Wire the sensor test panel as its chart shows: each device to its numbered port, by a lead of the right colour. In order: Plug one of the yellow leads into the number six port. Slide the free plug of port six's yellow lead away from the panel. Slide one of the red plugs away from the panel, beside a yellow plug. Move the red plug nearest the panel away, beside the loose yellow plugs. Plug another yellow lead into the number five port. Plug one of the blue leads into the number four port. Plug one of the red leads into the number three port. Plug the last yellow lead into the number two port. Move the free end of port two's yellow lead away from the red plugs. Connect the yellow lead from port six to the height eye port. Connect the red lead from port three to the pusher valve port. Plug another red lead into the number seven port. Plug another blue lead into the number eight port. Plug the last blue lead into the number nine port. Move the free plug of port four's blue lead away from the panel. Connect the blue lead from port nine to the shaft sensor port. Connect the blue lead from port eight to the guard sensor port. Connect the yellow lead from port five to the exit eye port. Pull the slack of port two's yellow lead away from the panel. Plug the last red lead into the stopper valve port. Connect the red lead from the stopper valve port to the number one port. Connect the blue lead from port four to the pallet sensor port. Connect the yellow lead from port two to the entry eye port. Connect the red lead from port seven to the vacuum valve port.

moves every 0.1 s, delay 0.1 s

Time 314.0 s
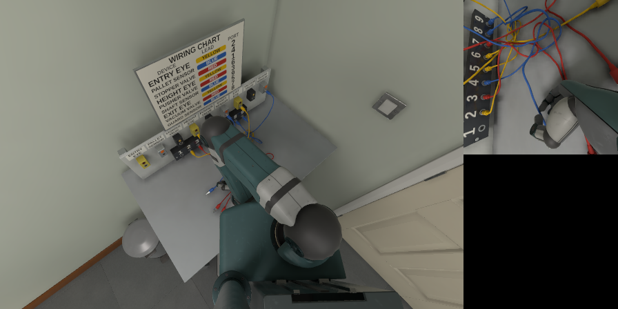C562 R487727330411517543537582544005t517532606i518561608m507544569e493621329

Rt500499500i500501500m500500505
hold
R501500499
R503500499
R506499497500501500500
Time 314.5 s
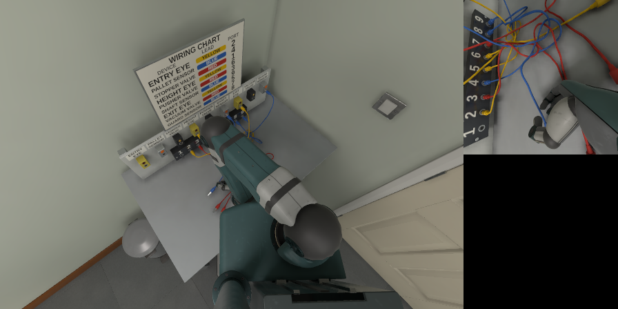C562 R487727330411517543537582544008t517530606i518564608m507543574e493621329

R511498495500502500500
R513498494500502500500
R514499493500502500500
R510499495500502500500
hold
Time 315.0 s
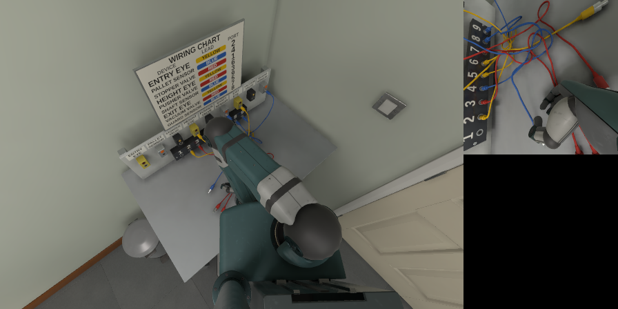C562 R493726327413517546539581543008t517530606i518564608m507543574e495623330

R501500500
hold
hold
hold
hold
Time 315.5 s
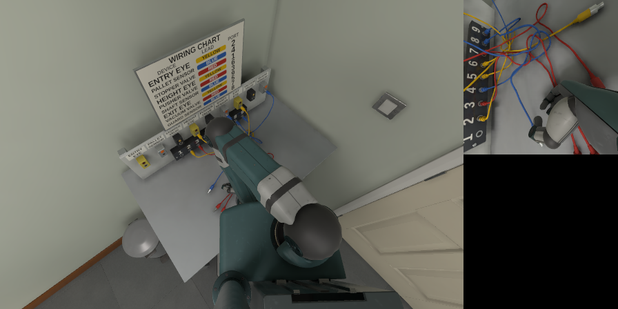C562 R494726327413517546539581543008t517530606i518564608m507543574e496624330

hold
hold
hold
hold
hold
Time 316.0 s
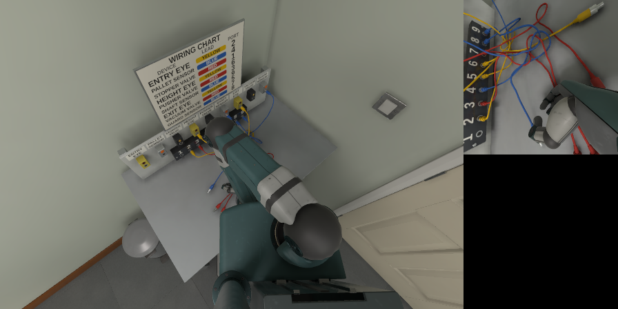C562 R494726327413517546539581543008t517530606i518564608m507543574e496624330

hold
hold
hold
hold
hold
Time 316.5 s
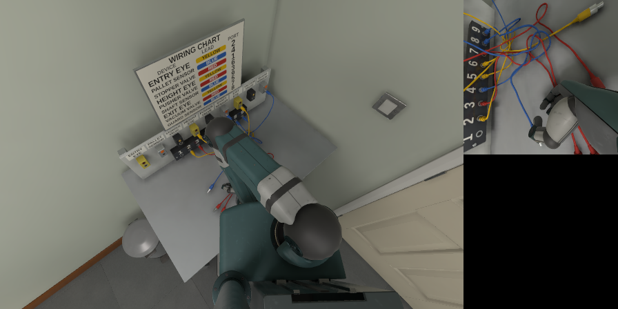C562 R494726327413517546539581543008t517530606i518564608m507543574e496624330

hold
hold
hold
hold
hold
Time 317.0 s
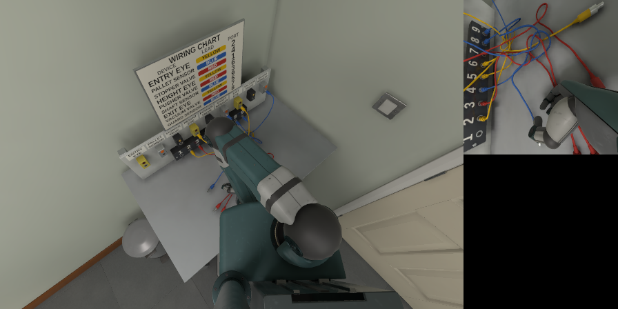C562 R494726327413517546539581543008t517530606i518564608m507543574e496624330

hold
hold
hold
hold
hold
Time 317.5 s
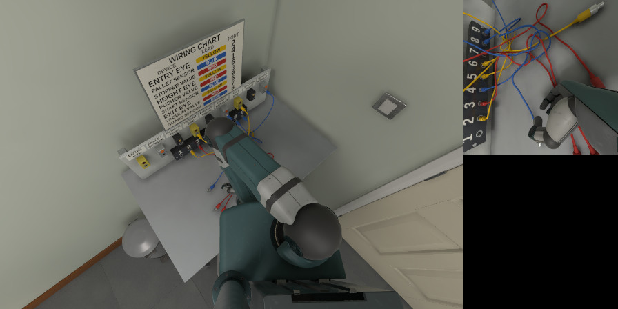C562 R494726327413517546539581543008t517530606i518564608m507543574e496624330

hold
hold
hold
hold
hold
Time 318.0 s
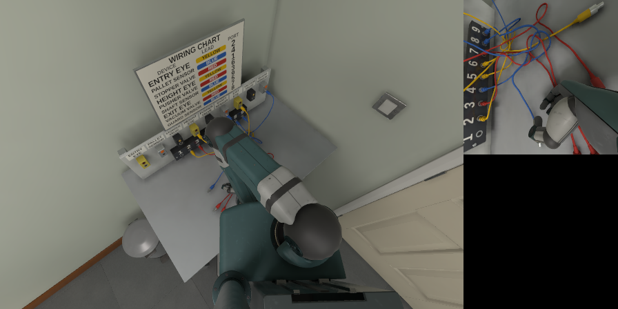C562 R494726327413517546539581543008t517530606i518564608m507543574e496624330

hold
hold
hold
hold
hold
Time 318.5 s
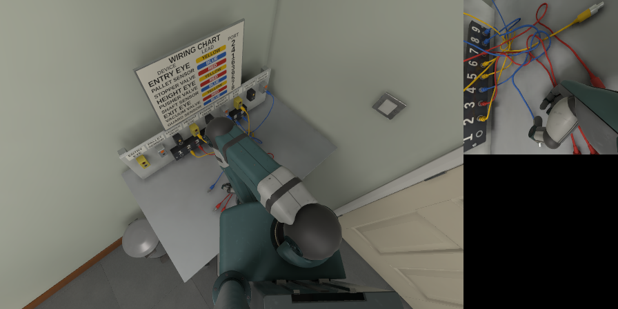C562 R494726327413517546539581543008t517530606i518564608m507543574e496624330

hold
hold
hold
hold
hold
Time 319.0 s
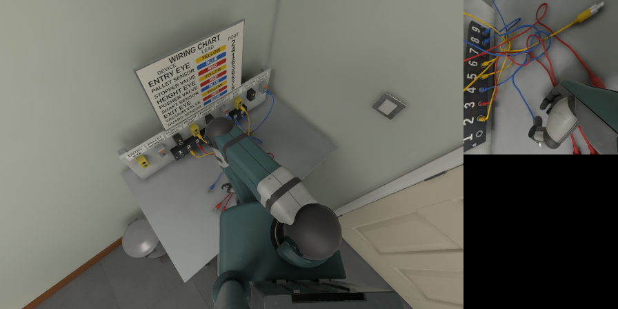C562 R494726327413517546539581543008t517530606i518564608m507543574e496624330

hold
hold
hold
hold
hold
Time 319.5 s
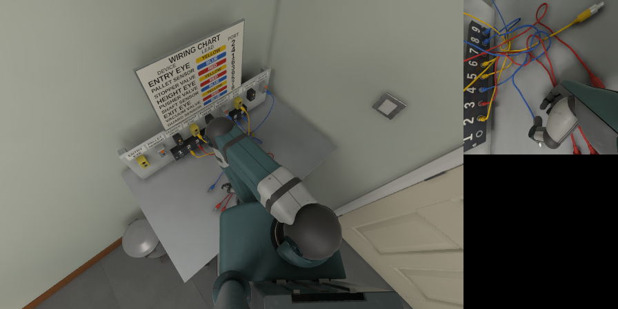C562 R494726327413517546539581543008t517530606i518564608m507543574e496624330

hold
hold
R498499496504494496500t499494501i499506500
R495498492509488491500
R493497488512483487500t500495500
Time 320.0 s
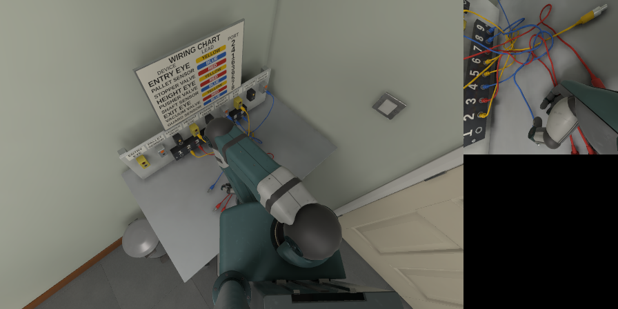C562 R493726326411519542540578548013t517527607i517567608m507543574e495624330

R491496486514480484500i500501500
R490496485517478483500
R490498484518477482500
R491500483518477482500
R491502482518477483500
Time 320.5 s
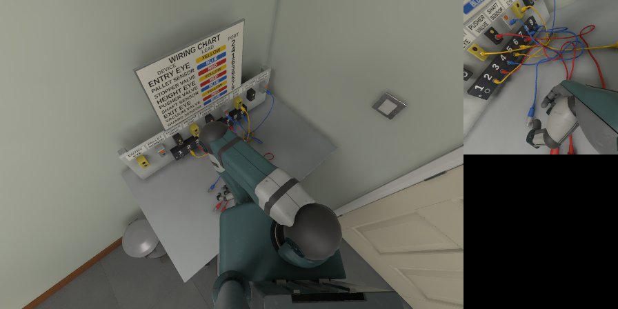C562 R488725318409539515534547582017t517524607i517570608m507543574e491625327

R490505480518476483500
R490506480518476484500
R491506480518477485500
R492506481518477486500
R493505484516480488500
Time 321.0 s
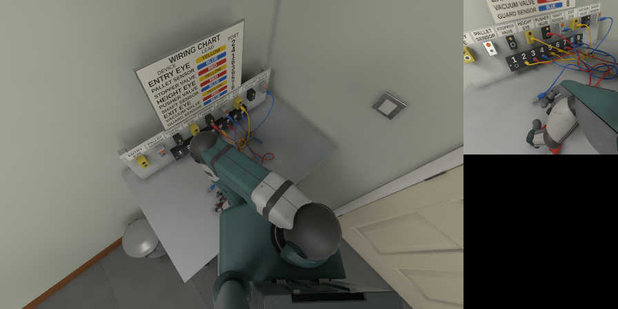C562 R484729307423564495502509600017t517524607i517570608m507543574e485627320

R494504487512485491500
R496502493507491495500
hold
hold
hold
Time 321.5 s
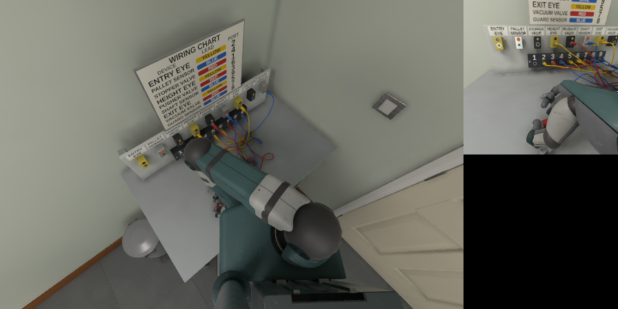C562 R483731302432573492483494598017t517524607i517570608m507543574e481629315

hold
R500507499
R500514498499500501500
R500516499
R500514502500501500500
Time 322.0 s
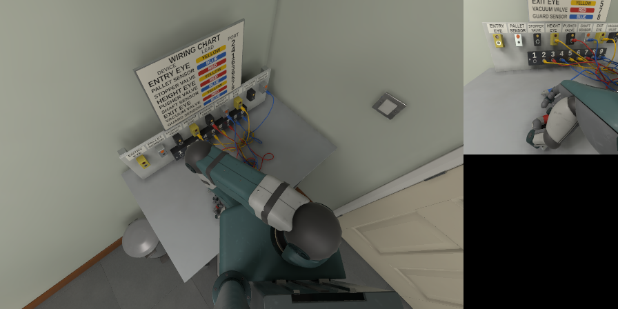C562 R482734302432573492483495598017t517524607i517570608m507543574e481632315

R500510506500502500500
R499509510499503500500
R496508513498504501500m499501504
R494507515499504501500
R496502514500503501500m499501503
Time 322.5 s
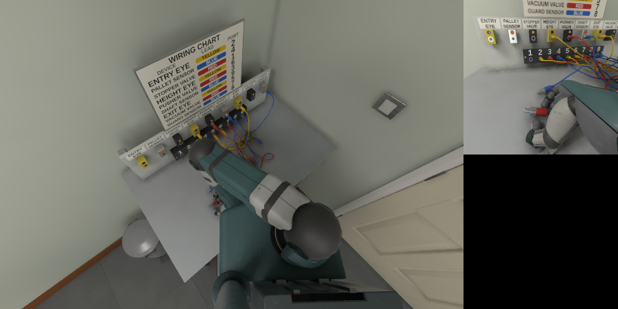C562 R482737307432573495487495599018t518524607i517570608m506543573e483633317

R497501513500503500500t498501500
R498501509t497501500m500500503
hold
Rt497501500
hold
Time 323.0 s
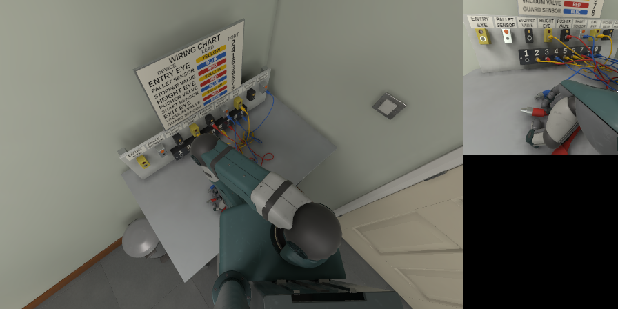C562 R481737311432573497491495599017t518524606i517570608m506543575e485630320

Rt497501500m501501501
hold
hold
Rt496501500
hold
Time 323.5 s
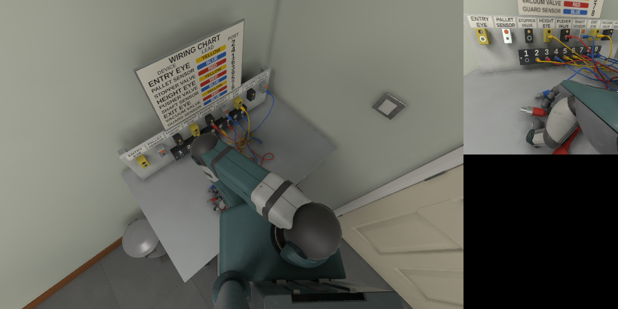C562 R481737311432573497491495599017t518525606i517570608m507544575e485630320

Rt496500500m499500500
hold
hold
hold
Rm500500499
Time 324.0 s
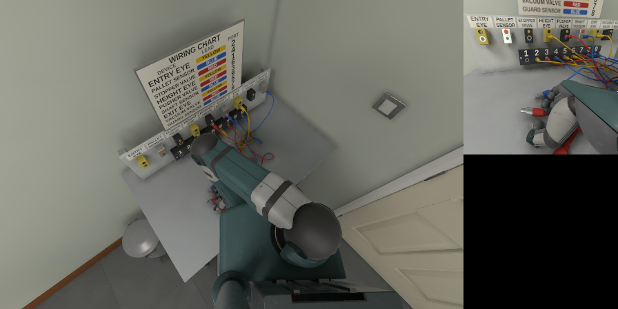C562 R481737311432573497491495599017t517525606i517570608m506544575e485630320

hold
hold
Rt496500501
hold
R497503501m501500501
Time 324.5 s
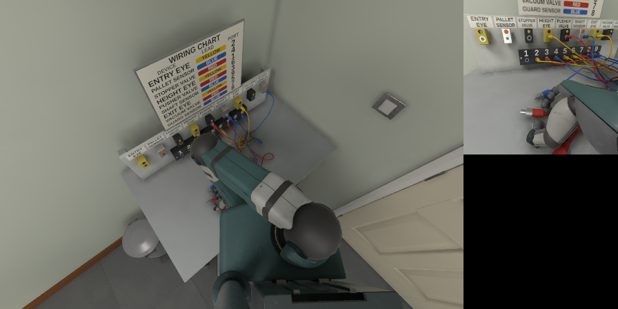C562 R481737311432573497491495599017t517525606i517570608m506544574e485630320

R495504502
R495504502501499501500t496499501
R497504502
Rt497498502
hold
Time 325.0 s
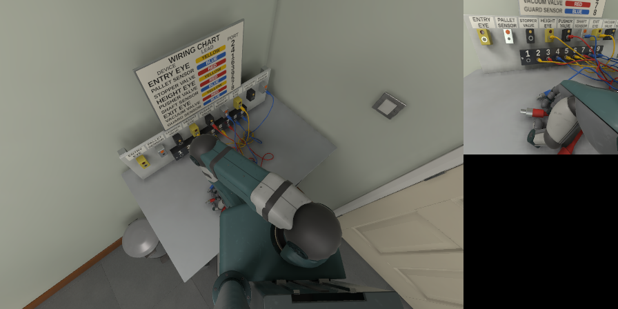C562 R479737311431572496490495599016t516526605i517570608m507544574e484630319

Rt497498503m499500501
Rt500503502i500495500m499500500
R499503502t501503502
Rt501503501i501495500
R500502502i501495500
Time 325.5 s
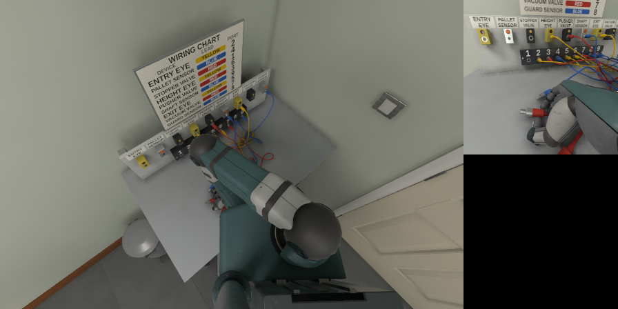C562 R479737311431572496490495599012t518528606i517566608m506543574e484630319

Rt499502500i501495500
Rt498502500i500495500
R500501501500500500500t498503500i500495500
Rt499504500i501495500
Rt499503499i501496498
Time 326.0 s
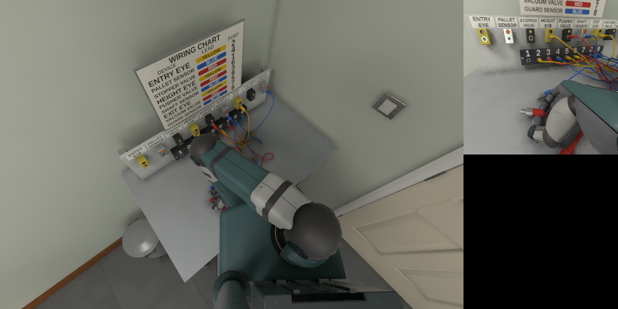C562 R479737312431573497490495599006t519530606i518559609m506543573e484630319

Rt499507497i501492496m500500498
R500499501t500511495i502489493m500500497
R500494501i502489494m500500497
R500489500t500509496i502491496m500500497
R500485500t500506497i501494498m500500497
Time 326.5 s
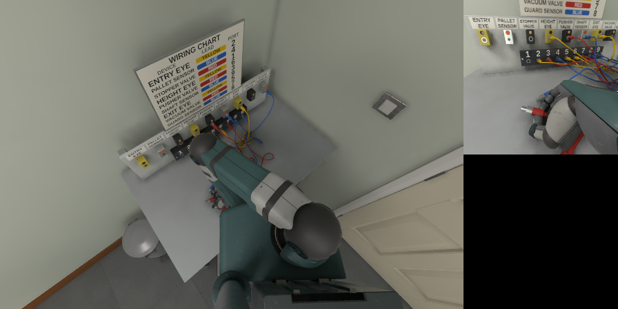C562 R479736312431573497490495599003t519532606i519557607m506543570e484629319

R500487500t500504498i501495498m500500497
Ri500495498m500500497
Rm500500497
Rm500500497
hold
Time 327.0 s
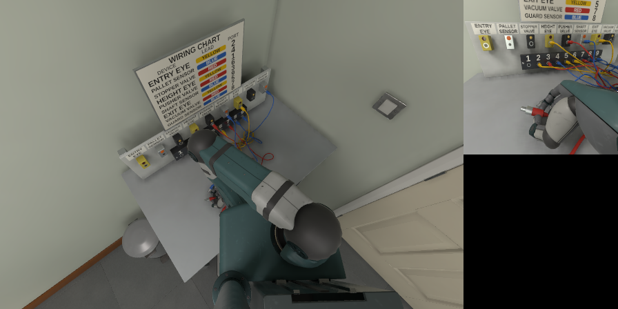C562 R479732312431573497490495599003t519533607i518558608m506543566e484625320

Rm500501498
R500498500499501500500
R496490501495502500500
R490481503490504500500
R485474506485506500500
R481469508482508500500
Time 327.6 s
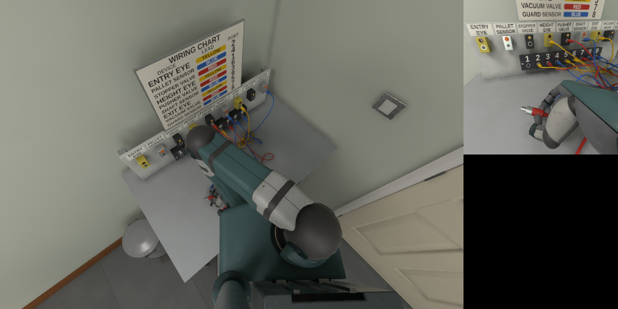C562 R477728312431572493493502600003t519533607i518558608m506544563e483617320

R478467510480511500500t499505497i501494497m500501500
R475466513479513499500t499506497i501493496
R474467516479514497500t500507496i502492495
R473468519479515496500t500508496i502491495
R474472521480517496500t501509495i502490495
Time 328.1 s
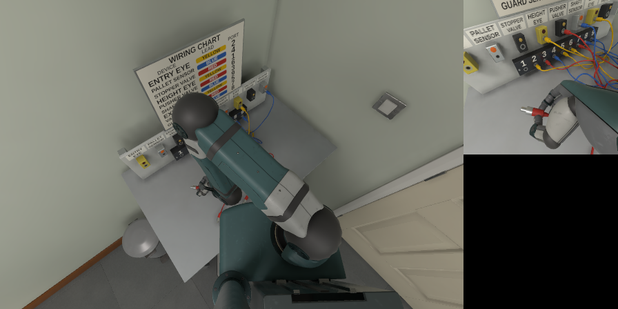C562 R465710318429568482514538591004t518533607i518558608m506545563e486580312

R475475523481518495500t501510495
R476479525481519494500
R478482527483520493500
R483486528485520493500
R489491529487519494500
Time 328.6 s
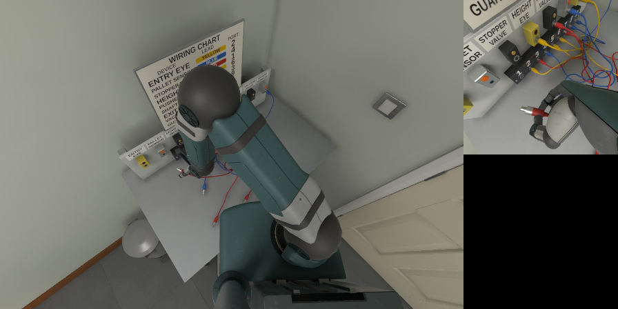C562 R451698330428568484545563563003t518533607i519557608m506545563e495560304

R497497530490518495500
R503503530492516495500
R507508528494513497500
R508510526497510498500
R507511523498507499500t500508495i501491495
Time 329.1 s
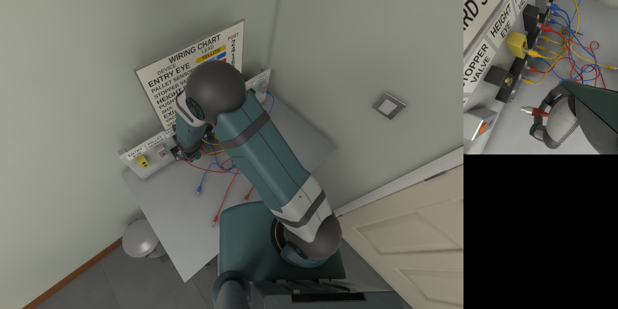C562 R449697346431572494566567533003t518533607i519557608m506545563e497562308

R504510520499504500500t500505497i501494497
R502508516500502500500t500504498i501495498
R500506512500502500500
R500503507
R501501503
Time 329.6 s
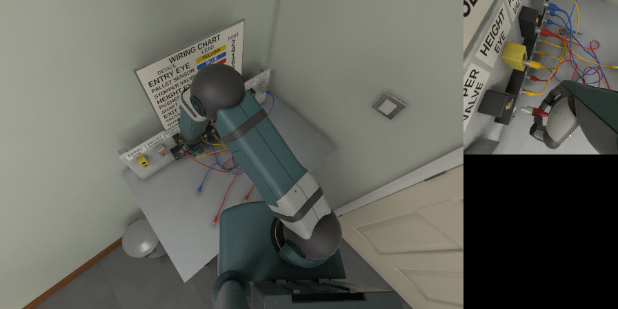C562 R451702356431573498570567526004t518533607i518558608m506545563e497568314

hold
hold
hold
hold
hold
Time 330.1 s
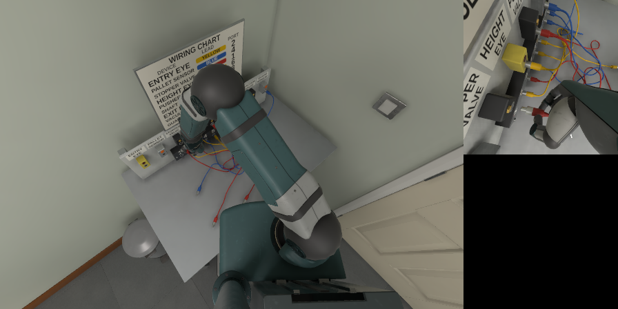C562 R451702357431573498570567526004t518533607i518558608m506545563e497568315

hold
hold
R497499503500501501500
R493499506501502501500
R492499508
